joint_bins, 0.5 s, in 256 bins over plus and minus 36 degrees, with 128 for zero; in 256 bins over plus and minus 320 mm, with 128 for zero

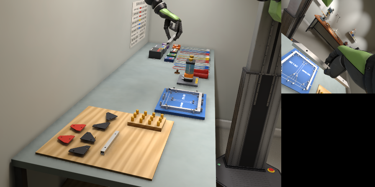R joints -57 103 35 96 30, 319 -626 346, 24 6 -97, 15 98 10, 9, tips 15 34 124, 24 58 126, 6 58 125, -10 43 56. Torso joints 906. Base. Camera 1738 -669 592, -93 -6 -36, -9 99 7

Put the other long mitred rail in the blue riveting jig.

128 128 128 128 128 0 128 128 128 128 128 128 128 128 128 128 128 128 128 111 128 129
